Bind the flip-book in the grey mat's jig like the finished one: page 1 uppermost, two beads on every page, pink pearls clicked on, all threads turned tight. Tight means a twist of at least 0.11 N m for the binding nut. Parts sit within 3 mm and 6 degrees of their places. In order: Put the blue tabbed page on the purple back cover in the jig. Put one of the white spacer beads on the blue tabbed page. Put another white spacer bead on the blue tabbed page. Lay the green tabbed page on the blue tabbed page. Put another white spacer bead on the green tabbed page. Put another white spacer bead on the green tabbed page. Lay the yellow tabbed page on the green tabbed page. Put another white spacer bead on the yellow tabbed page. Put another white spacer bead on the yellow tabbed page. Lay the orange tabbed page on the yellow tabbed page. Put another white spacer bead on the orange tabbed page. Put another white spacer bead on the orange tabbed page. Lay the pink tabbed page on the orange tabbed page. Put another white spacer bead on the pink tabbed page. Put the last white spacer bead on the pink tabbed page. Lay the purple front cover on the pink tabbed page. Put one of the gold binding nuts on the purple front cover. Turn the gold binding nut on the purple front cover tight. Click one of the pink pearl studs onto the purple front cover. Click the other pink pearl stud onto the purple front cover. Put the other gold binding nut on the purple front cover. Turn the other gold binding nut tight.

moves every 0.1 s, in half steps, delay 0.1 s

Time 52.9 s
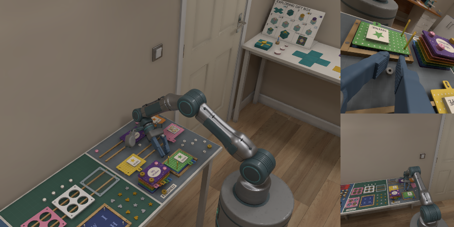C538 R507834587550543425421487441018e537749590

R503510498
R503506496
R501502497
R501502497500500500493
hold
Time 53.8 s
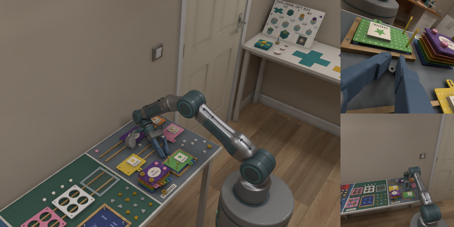C538 R507835588550543425421488440014e536750590

hold
R501502497501500502500
hold
hold
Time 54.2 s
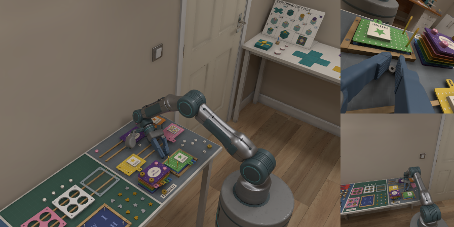C538 R507835588549543425421487441014e536750590

R501488497
R500472496502504499500
R504456491500516500500
R507450487500532500500
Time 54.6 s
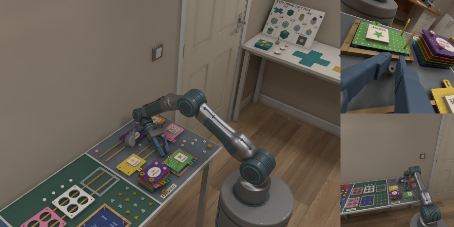C538 R507831587546543423418488444014e538746590

R508448482501548502500
R508448477501556502500
R510450474500556500500
R510454474500552500500
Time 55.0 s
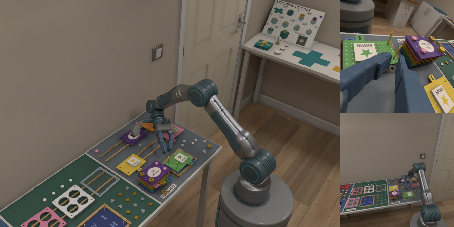C538 R509821583515544411403488477014e552730590

R512464473500540500500
R514474472500526500500
R509486479500512500500
hold
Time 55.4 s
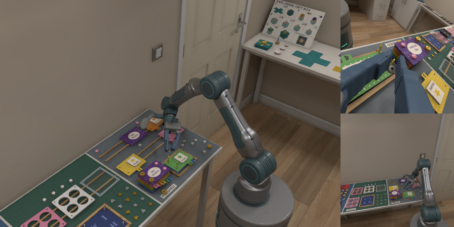C538 R511815578496544410401488498014e561720587

hold
hold
R501496486499500503500
R499496473
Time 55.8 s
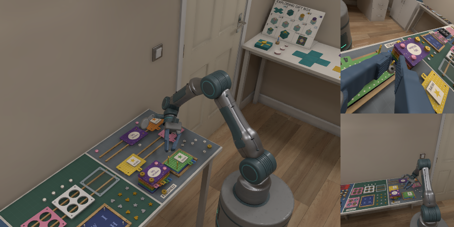C538 R511815577496543410401487498014e561720586

R498498467499500503500
R499498469
R499498478498500501500
R501498486
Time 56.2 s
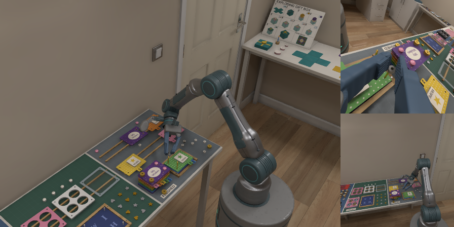C538 R510815572495543410401486498014e560719584

R501500493
R500502496
R501504497
R502504499
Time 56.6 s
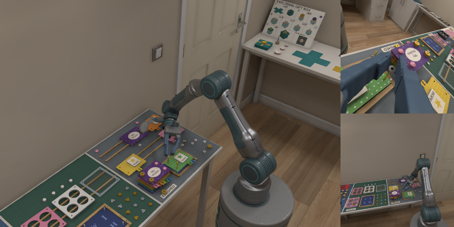C538 R510816571495542410401486498014e560719584

hold
hold
hold
R501514497
R501528497
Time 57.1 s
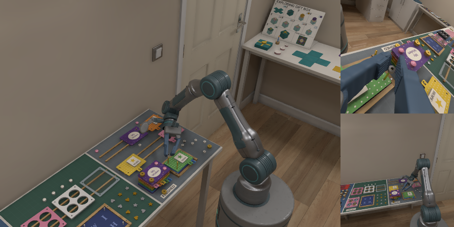C538 R510816571495542410401486499014e559720584

R501542497
R502542499
R502540499
R502532499
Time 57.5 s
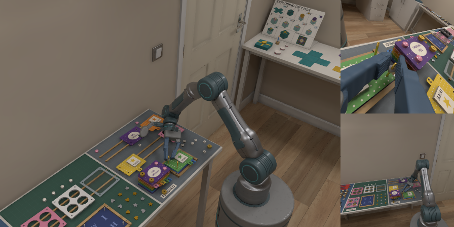C538 R510825571495542409401486499013e556725588

R501520497
R501508497501500502510
R499500498501500502507
R499498498
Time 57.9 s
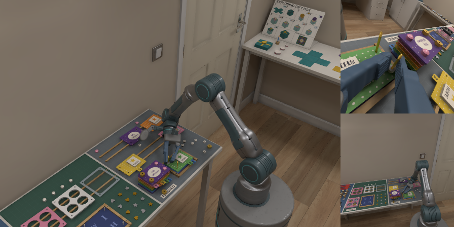C538 R510829571495542409401485498019e555726589

R499498498
hold
hold
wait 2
R499480510
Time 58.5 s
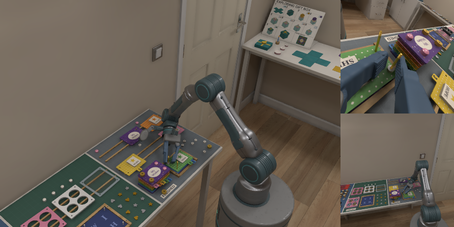C538 R510829571495542410401485499020e555726589

R498462524500502500500
R498454542500508500500
R503458555502518499500
R519470574501534497500
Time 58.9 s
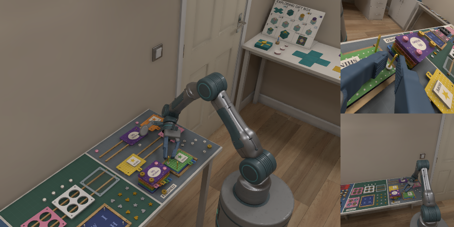C538 R509822578492542410401486502020e560724590

R535488588499548498503
R550506594500556500500
R556520592502558499500
R557530585502554499500
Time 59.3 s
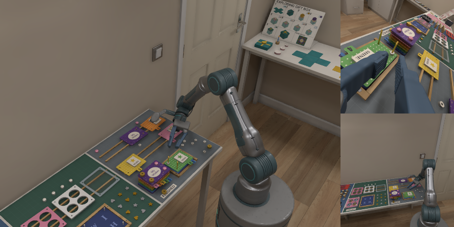C538 R517821596462543418407487536023e575721597

R552538576501546497500
R539540554501530497500
R526536531502516499500
R513524511
